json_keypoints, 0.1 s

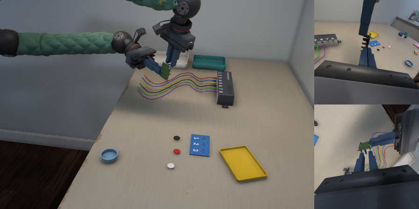R 859 -618 187, 1 25 -97, 3 97 25, 13. L 840 -577 147, -1 -97 -25, -100 1 0, 0. Camera 162 -1219 569, 62 59 -52, 69 -72 1
{"right": {"points": [857.5, -648.5, 303.0, 858.8, -634.5, 182.7, 859.7, -602.3, 191.0]}, "left": {"points": [840.9, -461.1, 177.4, 830.0, -577.1, 147.1, 850.4, -577.2, 147.0]}}

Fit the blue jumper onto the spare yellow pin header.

{"right": {"points": [869.0, -648.4, 302.9, 869.8, -653.1, 177.7, 871.1, -583.3, 195.9]}, "left": {"points": [841.0, -461.2, 177.5, 830.3, -577.2, 147.1, 850.5, -577.3, 147.1]}}
